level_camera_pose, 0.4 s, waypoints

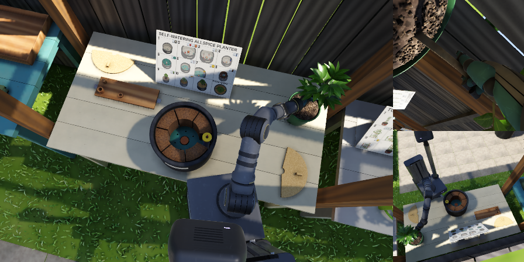R 570 1176 483, 96 15 -24, 25 -3 97, 0, tips 54 80 66, 19 39 51, 4 39 47. Base. Camera 1395, 0 96 28, 100 0 0
R642794371596515476525497597000t500500500i500500500m500500500 B500500500

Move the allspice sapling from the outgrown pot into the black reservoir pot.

R642794371596514476525497597000t500499501i500501496m500503497
